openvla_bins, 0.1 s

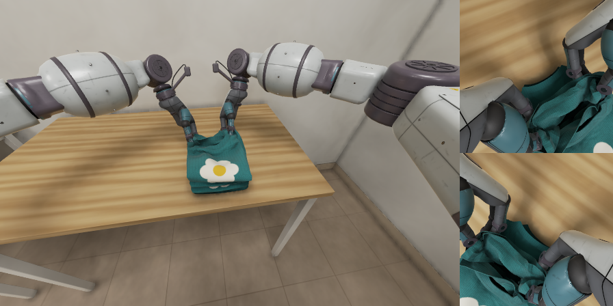R 3 -67 581, 8 95 -29, -33 30 90, 0, tips 26 50 152, 32 72 154, 6 69 153. L -134 -39 557, 34 91 -24, -7 -23 -97, 0, tips 21 -53 151, 29 -72 154, 5 -69 153. Base. Head -10 42. Camera 1247, 0 -74 -67

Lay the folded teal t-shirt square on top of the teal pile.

128 129 130 132 128 128 0 128 128 128 128 128 128 128 128 128 128 130 129 132 127 129 0 128 128 128 128 128 128 128 128 128 128 128 128 128 128
